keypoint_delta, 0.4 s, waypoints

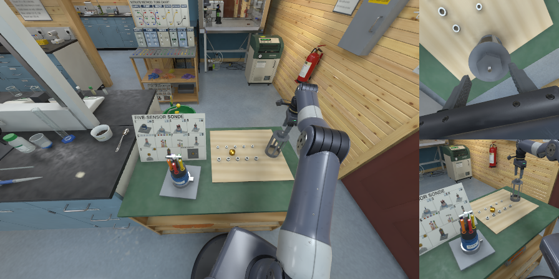R 419 543 557, 0 100 -1, 32 1 95, 68. Base. Head 33 49. Camera 774, 0 75 66, 100 0 0

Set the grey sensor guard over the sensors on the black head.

R498541501496500502504499499 B500500500 E499500
